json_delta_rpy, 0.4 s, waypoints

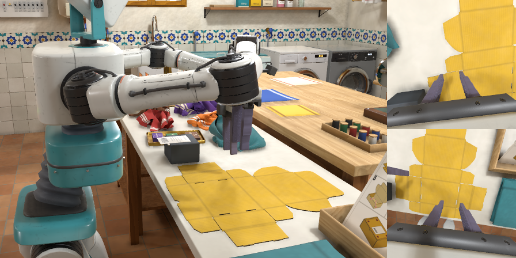R 454 -115 203, 0 5 -100, 0 -100 -5, 50. L 530 141 88, 0 -7 -100, 1 -100 7, 50. Base. Camera 0 -1149 578, 28 91 -29, 96 -29 1

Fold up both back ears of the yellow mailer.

{"right": {"position": {"x": 43.4, "y": -69.4, "z": -48.8}, "rotation": {"roll": 0.7, "pitch": -0.3, "yaw": 0.4}}, "left": {"position": {"x": 12.0, "y": 0.4, "z": -35.0}, "rotation": {"roll": 0.0, "pitch": -0.2, "yaw": 0.0}}, "base": {"forward": -0.1, "left": 0.0, "turn_left": 0.0}}
